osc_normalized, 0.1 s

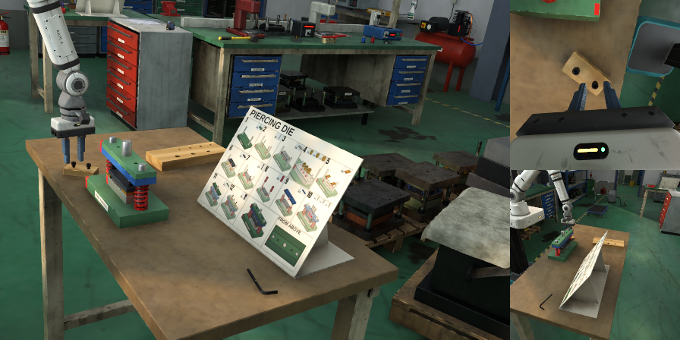R 498 82 48, 0 -1 -100, -97 -25 0, 31. Base. Camera 224 -1428 652, 47 80 -37, 88 -46 11

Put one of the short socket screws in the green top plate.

[0.005, -0.002, -0.006, 0.000, 0.000, 0.000, 0.44, 0.000, 0.000, 0.000]
